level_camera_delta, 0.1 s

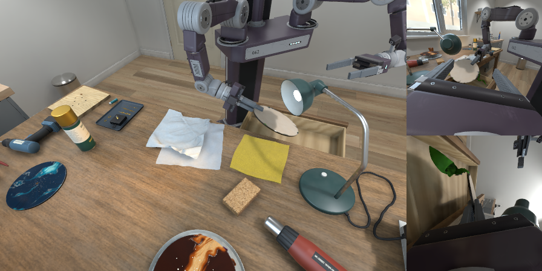R 193 537 641, 86 34 -38, 41 -90 14, 5. L 498 416 703, -98 7 -16, -14 21 97, 110. Camera 1351, -6 72 69, 100 8 0

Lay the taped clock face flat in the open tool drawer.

R514518501497499506501 L500500500500500500500
